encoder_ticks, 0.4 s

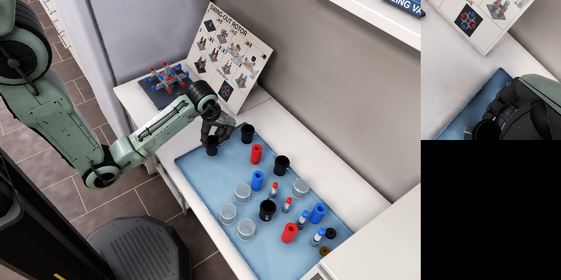R joints 7 -1 116 3 -95 -11, 483 -21 94, -29 -3 -96, 95 7 -29, 40, tips 20 25 149, 31 84 150, 8 85 150, -14 52 67. Torso joints 684. Base. Camera 91 -565 949, 36 51 -79, 81 -59 -2
2126,2038,3366,2087,963,1928,40,20,25,149,31,84,150,8,85,150,-14,52,67,684,0,0,2048

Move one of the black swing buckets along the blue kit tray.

2132,2035,3334,2096,996,1923,25,21,39,146,30,77,149,8,77,148,-14,52,67,684,0,0,2048
